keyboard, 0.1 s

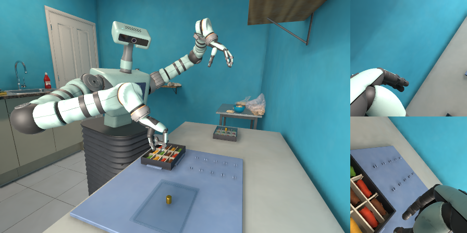R -53 240 531, 0 100 0, 96 0 -27, 7, tips 13 25 104, 13 53 105, 5 37 62. L 209 -49 846, 0 100 0, -82 0 57, 81, tips 13 10 103, 18 -89 104, 3 -90 105. Camera 329, 0 24 97, 100 -2 0

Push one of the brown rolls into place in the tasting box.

R> d2 r1 w1 q4 x3 thumb 0 2 -1 index 0 -2 -1 middle 0 0 -1
